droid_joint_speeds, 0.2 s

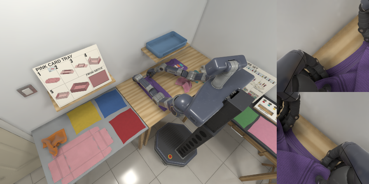R joints 10 50 -50 42 38 -43 11, 679 -71 16, -1 14 -99, 98 22 2, 8, tips 17 39 121, 21 60 124, 4 63 124, -12 61 121, -27 63 110. L joints -11 51 13 32 8 -47 -17, 699 73 16, -2 -14 -99, -97 26 -2, 12, tips 17 -38 121, 21 -62 124, 4 -66 124, -12 -64 121, -28 -66 109. Torso joints 583. Base. Camera -94 700 1225, 45 -36 -81, -60 -80 2

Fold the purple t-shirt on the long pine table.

[0.05, -0.05, -0.01, 0.08, -0.03, -0.02, 0.02, 0.98, 0.001, 0.013, 0.000, 0.000, -0.006, 0.000, 0.000, -0.006, 0.001, 0.000, -0.007, 0.000, 0.000, -0.008, 0.000, -0.01, -0.06, 0.00, 0.09, 0.00, -0.03, 0.01, 0.95, 0.001, -0.015, -0.004, 0.000, 0.008, -0.004, 0.000, 0.012, 0.000, 0.000, 0.008, 0.000, 0.000, 0.012, 0.001, 0.000, 0.000, 0.000, 0.00]
